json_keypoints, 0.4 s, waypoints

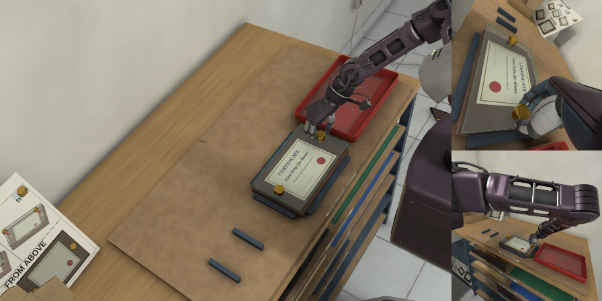R 437 -254 71, 0 0 -100, 57 82 0, 19, tips 13 24 104, 20 56 105, 5 54 104, -9 36 47, -19 35 43. Base. Camera 17 500 1089, 47 -43 -77, -79 -59 -15
{"arm": {"points": [436.5, -254.2, 190.7, 425.6, -269.9, 70.6, 447.5, -237.9, 70.7], "thumb": [13.2, 23.7, 104.2], "index": [20.4, 56.0, 105.1], "middle": [4.9, 54.0, 103.9], "ring": [-8.6, 35.9, 47.2], "little": [-18.7, 35.5, 42.7]}, "base": [0.0, 0.0, 0.000]}

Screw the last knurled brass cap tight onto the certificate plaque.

{"arm": {"points": [436.8, -252.3, 191.3, 427.5, -272.0, 71.4, 444.7, -233.4, 71.2], "thumb": [13.2, 21.2, 104.4], "index": [20.9, 59.1, 105.3], "middle": [4.9, 57.0, 104.1], "ring": [-9.1, 35.4, 47.8], "little": [-17.6, 35.0, 43.2]}}
